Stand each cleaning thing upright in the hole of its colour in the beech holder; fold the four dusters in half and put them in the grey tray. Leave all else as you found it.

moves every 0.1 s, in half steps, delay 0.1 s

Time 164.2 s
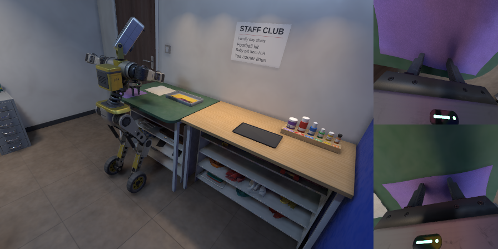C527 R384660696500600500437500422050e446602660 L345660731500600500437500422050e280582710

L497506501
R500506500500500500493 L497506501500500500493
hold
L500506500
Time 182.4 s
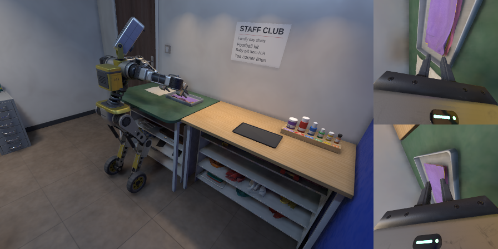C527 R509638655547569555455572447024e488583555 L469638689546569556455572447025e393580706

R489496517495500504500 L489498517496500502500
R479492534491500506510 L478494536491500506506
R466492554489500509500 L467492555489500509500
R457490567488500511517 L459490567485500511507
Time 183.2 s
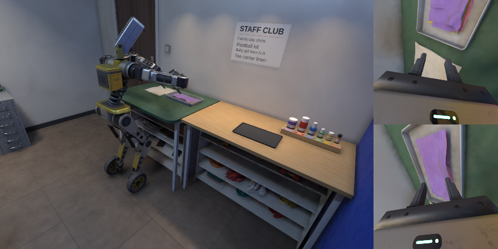C527 R494634678535584542446555436047e497587586 L455634712535583542446555436047e373575723

R454492571484500513500 L455492573484498513500
R452496571484498513503 L453496572484500513503e444490525
R452500571484498513500 L452500571484500513500
R452504571483500515500 L452504571484500513500
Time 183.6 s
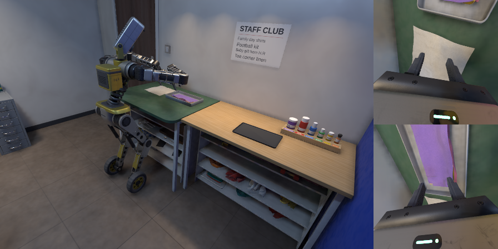C527 R484633694526592531442540429055e496588610 L445633728527591531442541430055e361573729

R450510570483500515500 L452510571483498515500
R451514568484500513500 L450514570483498515500
R451518568484500513500 L450518570483500515500
R451520568483500515500e445498588 L451522568483500515500
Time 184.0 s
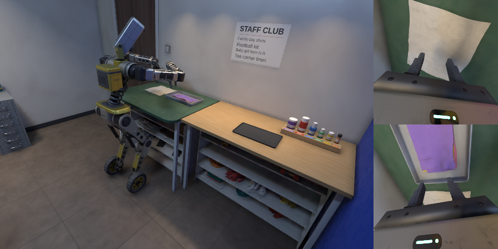C527 R473636709515597518438524425055e487588631 L434636743516597519439525425055e353576732

R449522567483500515500e436498587 L451524568482500516500
R453522565484500513500e429500580 L451522566483500515500
R457522560485500514500 L455520559484500513500
R464518553488500511500 L462516552487500513500
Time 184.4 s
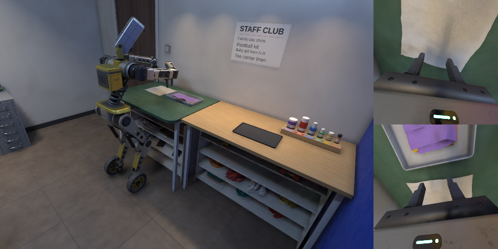C527 R463641723504600505437507423055e471588649 L424641758505600505437507423055e353579732

R474514538490500508500 L472514537492502509500
R482508526494500505500 L480508525494500505500
R491504513 L488504514
L499502504499500502500
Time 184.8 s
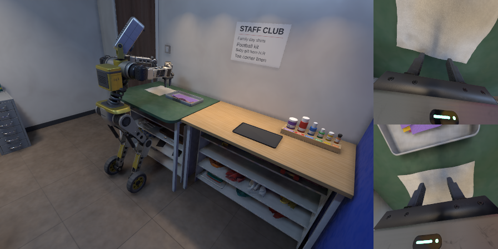C527 R458643730499600500437499422055e459588658 L419643764500600500437500422055e355581732

L502500501
hold
R500502500 L500502500
R500512500 L500512500
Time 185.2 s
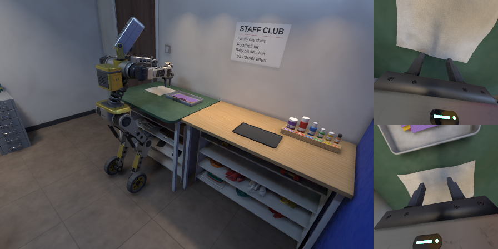C527 R458643730500600500437500422055e460588658 L419643764500600500437500423055e355581732

R500526500 L500526500
R499542502 L500540500
R499550502 L499550497
R500550500 L498550499
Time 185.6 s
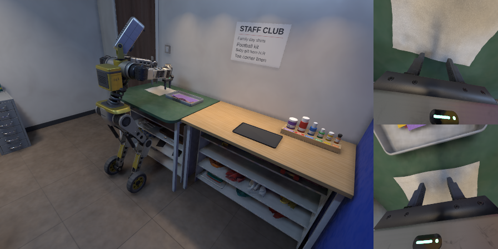C527 R458651730500600500437500422055e458592658 L419651764500600500437500423055e356585731

R500544500 L500542500503500499500
R499532502 L500530500
R499520502 L499522497
R500510500 L500512500
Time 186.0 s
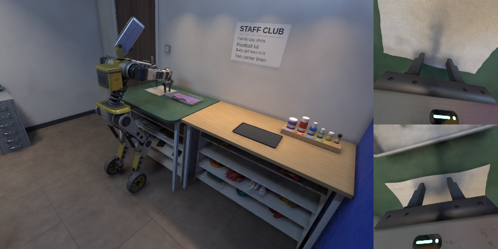C527 R458658730500600500437500422055e456595658 L419659764500600501437501423055e356588731

R500504500
hold
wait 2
R500502500 L500502500
R500504500 L500506500
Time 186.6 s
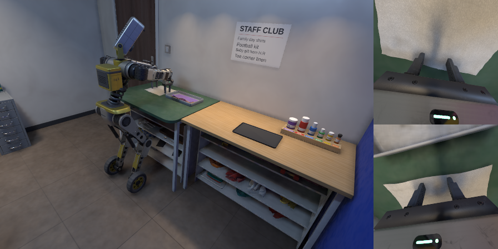C527 R458659730500600500437500422055e455596658 L419659764500600501437501423055e356589731

R500506500 L500508500
R500506500 L500508500
R500506500 L500510500
R500508500
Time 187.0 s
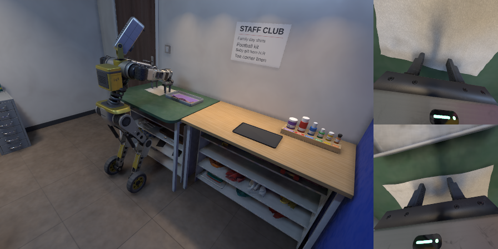C527 R458660730500600500437500422055e455596658 L419660764500600501437501423055e357589731

hold
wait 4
R500508500500500500495 L500508500500500500495
hold
hold
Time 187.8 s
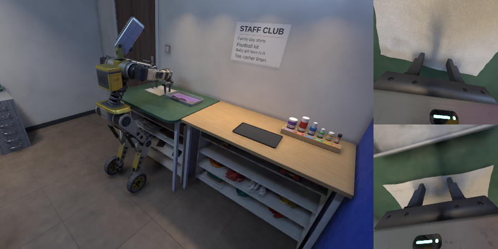C527 R458660730500600500437500422050e455596658 L419660764500600501437500423055e357589730

hold
hold
R500506500 L500510500
hold
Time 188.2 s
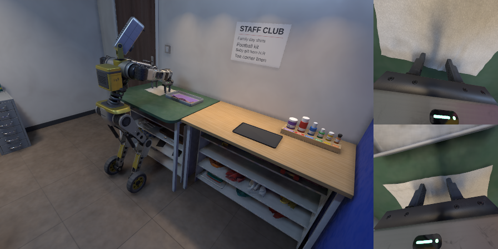C527 R458660730500600500437500422050e455596658 L419660764500600501436500423051e357589730

R500508500
R500508500500500500493 L500508500498498499493
hold
L500508500500500500500
R500510500499502502504
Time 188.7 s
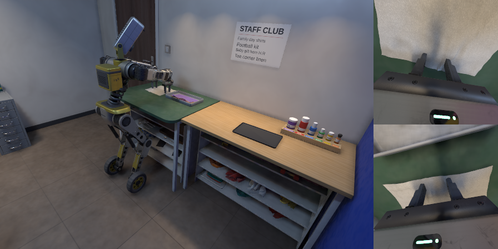C527 R458660730500600500437500422050e455596658 L419660764500600500437500422044e357589730

R500508500
R502508501500500500490
R500508500500500500493 L500510500500500500493
hold
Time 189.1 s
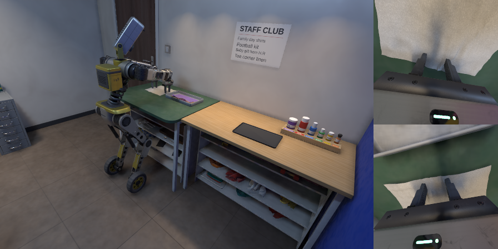C527 R458660730500600500437500422035e455596658 L419660764500600501437500423041e357589730

L499508502
R500510500
R500510500498500499495 L501508503500500500493
hold
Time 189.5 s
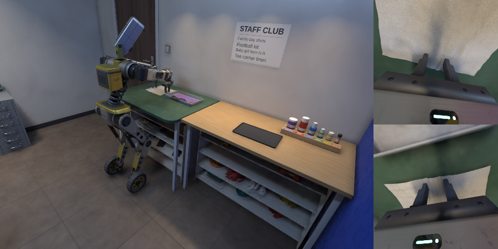C527 R458660730500600500437500423033e455596659 L419660764500600501437500423032e357589730

R503508499
hold
R502508501499500502493 L499508502500500500494
hold
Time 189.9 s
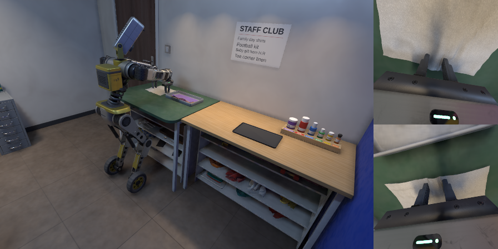C527 R458660730500600500437500422026e454596659 L419660764500600501436500423027e357589730

R501510498500500500500
hold
R501508498500500500493 L500508500500498500493
hold
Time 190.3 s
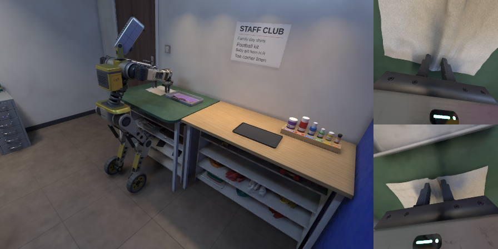C527 R458660730500600500437500422020e455596658 L419660764500600501437501422020e357589730

hold
hold
R502510501499500502493 L499508502498500499493
hold
R500508500 L499508502500500500500
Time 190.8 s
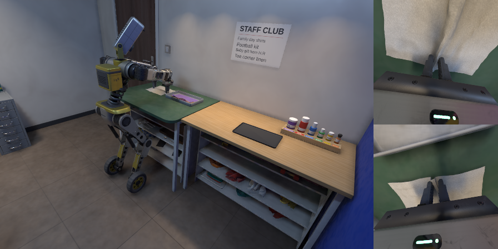C527 R458660730500600500437500422013e454596659 L419660764500600500437501422014e357589731

hold
R501508498500500500493 L499508502500500500493
R501508498500500500493 L499508502500500500493
hold
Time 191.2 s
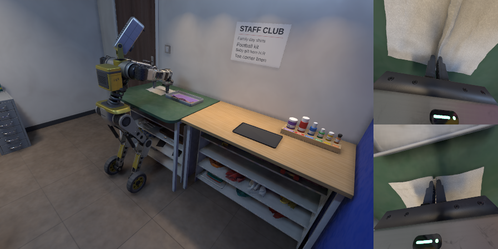C527 R458660730500600500437500422004e455596658 L419660764500600501437501422005e357589731

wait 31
L499510502
hold
L499508502
hold
R503510499 L499508502500500500495
hold
R503508499
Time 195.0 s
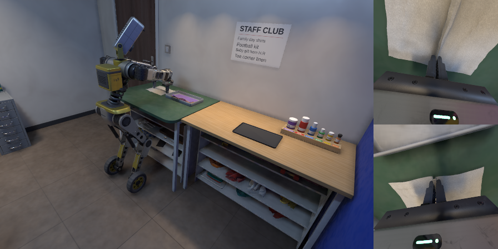C527 R458660730500600500437500422004e455596658 L419660764501600501437501422003e357589731

L500510500499500502500
hold
hold
L499508502
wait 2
L500510500
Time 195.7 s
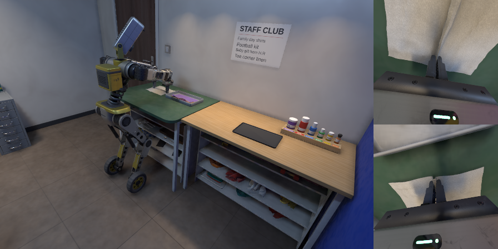C527 R458660730500600500437500422004e455596658 L419660764500600501437501422003e357589730

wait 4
R502494501499504497500 L499496502501504498500
R502480501502508497500 L499480502501506498500
R502460501503506495495 L500458500502504497500
R503444499505500496500 L499442497503500495500
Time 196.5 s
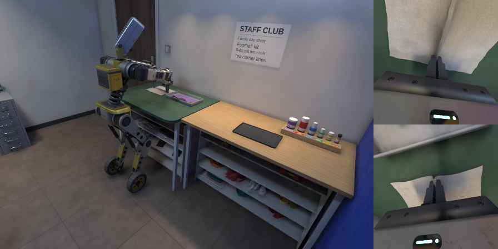C527 R458657730502600501434502425003e458595657 L419657764501600501435502424003e355587731

R500434500505498496500 L498434499505498496500
R502428501505498496500 L499428502506498495500
R502424501506498495500 L498424499506500495500
R502422501506498495500 L498422499506498495500
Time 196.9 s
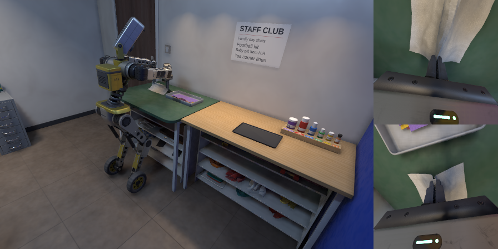C527 R458642730505600505435507424003e463588655 L419642764505600506436508424003e349579733

R502424501506500495500 L498424499506498495500
R502424501506500495500e512458493 L501424498506498495500
R509426497507498493500 L506426495508498496500
R522432489508498491500 L519432486510498492500
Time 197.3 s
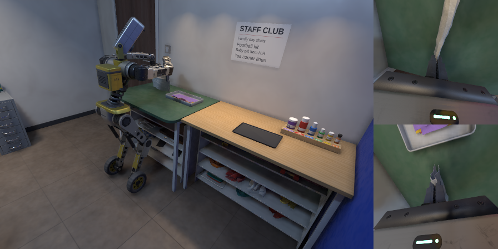C527 R459625730510599511437514424003e466580654 L419625763509599511437514424003e346572733

R540454477510498492500 L540454477511500491500
R557476466511500491500 L557476469511500491500
R566490463511500491500 L566490463511500491500
R568496461511500491500 L568494461512500489500
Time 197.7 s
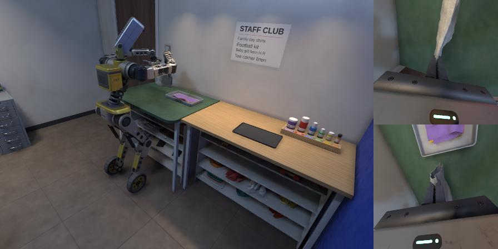C527 R468616725516597519439525425003e477578644 L428616757515597519439524425003e350568732

R566498460511500491500 L566498460512500489500
R566500460511502491500e547504438 L568500461513500492500
R568500461511502491500e543502433 L568500461513502492500
R566498460511500491500 L568498461512502489500
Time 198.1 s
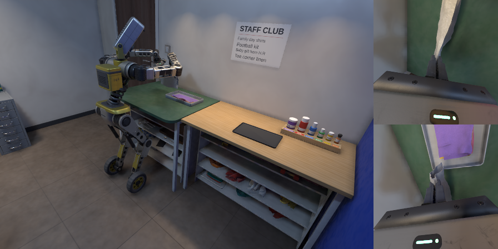C527 R483615716523593527440535428003e488579631 L443615749522594528441535428003e360567729

R566498460512500489500 L566498463512500489500
R568498461512500489500 L566496463511500491500
R568498461511500491500 L566498460511500491500
R566498460511500491500 L566500460512500489500
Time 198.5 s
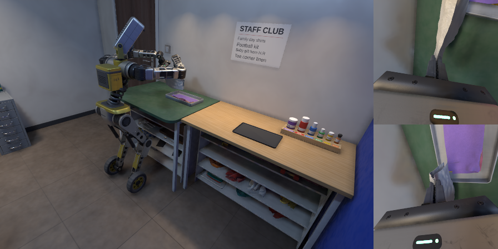C527 R497615707530589535443546432003e494581616 L458615740529589535443546432003e371567724

R566498460511500491500 L568500461512500489500
R566498460511502491500 L568498461511502491500
R566498460511502491500 L568498461511502491500
R566498460512500489500e508502438 L565498462512500489500
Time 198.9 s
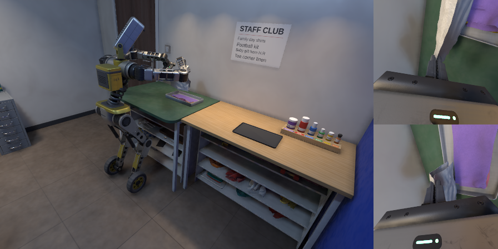C527 R512615698536583542447556436003e497583603 L472615731536583542447555436003e383568716

R568498461512500489500e506498438 L566498460512500489500
R566498460511500491500 L565498462512500489500
R561500464511500491500 L561500467511500491500
R554504471511500491500 L554504471510500492500
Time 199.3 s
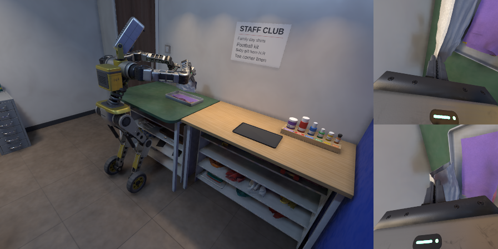C527 R526614689542576549451565442003e498584590 L487615723542576550451565441003e394570704

R541514482507502493500 L541512482510502492500
R527522492506502495500 L528520495507502493500
R514522500506500495500 L515524503505500496500
R508520503 L507520505504500498500
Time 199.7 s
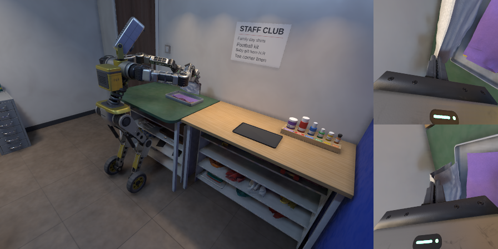C527 R534617686546571554454571446003e497586586 L495618720546571554454571446003e398574698

R503510502
hold
L499500502
R500500500
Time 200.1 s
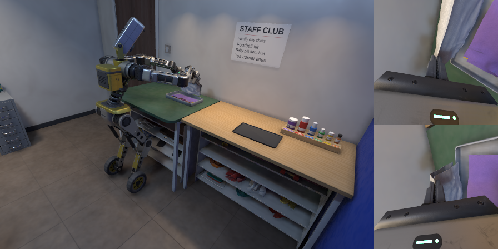C527 R535619687547570554455572447003e497586586 L495620720546570555455572447003e398575698

hold
hold
hold
hold
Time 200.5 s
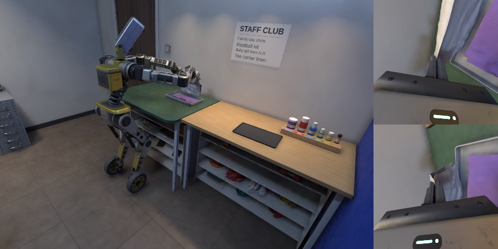C527 R535619687547570554455572447003e497586586 L495620720546570554455572447003e399575698

R499506497 L498506496501498498500
R496514495502500501500 L496512495
R494520491 L494518491
R493522488 L491522489
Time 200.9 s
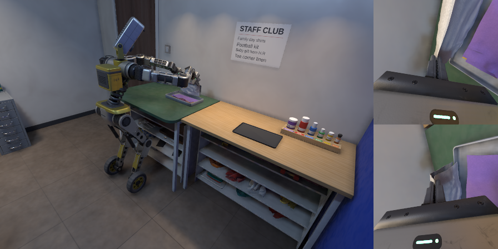C527 R534622686546570555455572447003e497587584 L495622719546569555456572447003e398575699

R489526485 L489526485
R485530483 L485530483
R485530480 L484530482
R483528479 L483528479
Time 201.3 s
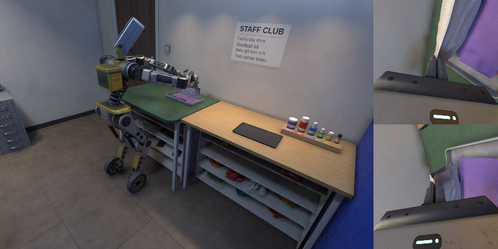C527 R531628682546570555455572447003e496589580 L492628715546569555456572447003e397577701

R483526479 L481526478
R481526478 L481526478e497498505
R481526478 L481526478
R481526478 L481526478
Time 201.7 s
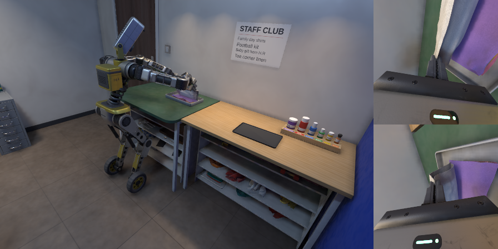C527 R527634677546570555455572447003e495589575 L488634710547569555456572447003e396577702

R481526478 L481528478
R481526478 L483526479
R482526476 L481524478
R481526478 L481524478
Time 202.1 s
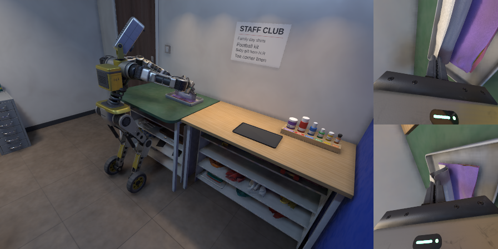C527 R523640672546570555455572447003e494590571 L484640705547569555456572447003e395579703

R481526478 L481526478
R481524478 L481526478
R483524479 L483524479
R485520483 L484520482
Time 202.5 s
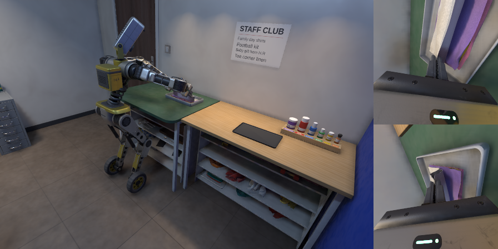C527 R519645667546570555455572447003e493590567 L479645701546569555456572447003e395581703

R489516485 L487518484
R489514488 L491514489
R492510490 L494510491
R495508494 L495506494
